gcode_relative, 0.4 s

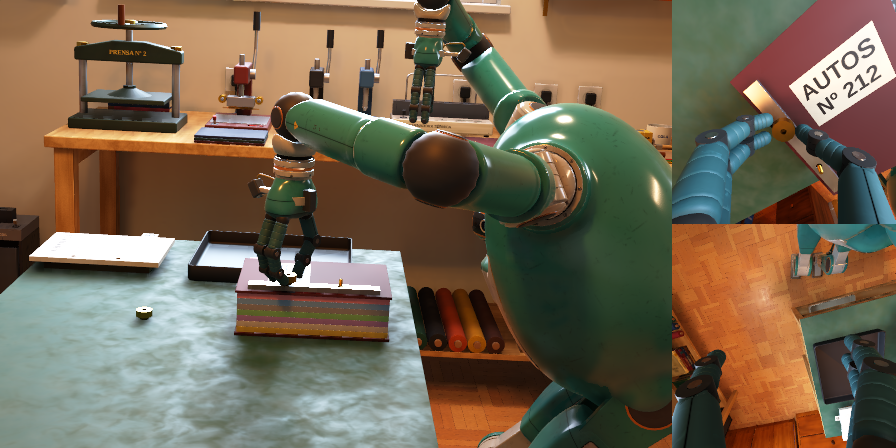R 308 -226 280, 0 0 -100, 0 100 0, 126, tips 0 -75 146, 12 74 147, -12 74 147. L 424 351 100, 1 0 -100, -47 -88 -1, 25, tips 0 21 144, 12 -20 146, -12 -22 146. Base. Camera 69 1699 538, 20 -95 -25, -97 -22 5

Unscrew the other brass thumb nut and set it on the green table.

T2 G91 G1 X-0.9 Y1.5 Z0.3 A0.5 B0.6 C-45.8 S29.7
T2 M100 (thumb) 0.0 2.0 1.1
T2 M100 (index) 0.0 -2.1 1.0
T2 M100 (middle) 0.0 -1.2 0.0
